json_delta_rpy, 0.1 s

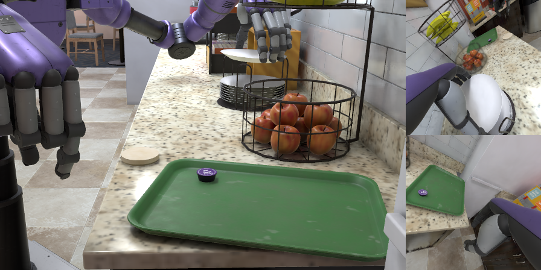R 767 -255 123, 0 0 -100, 100 4 0, 33, tips 26 41 218, 26 124 220, 11 76 130, -17 70 116, -37 68 105. L 561 658 168, 1 0 -100, -82 57 -1, 168, tips 26 38 203, 37 -196 210, 7 -200 209, -22 -194 207, -49 -190 174. Camera 1374 -618 382, -59 74 -32, 78 63 1

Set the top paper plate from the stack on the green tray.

{"left": {"position": {"x": 0.0, "y": -0.1, "z": 8.1}}}
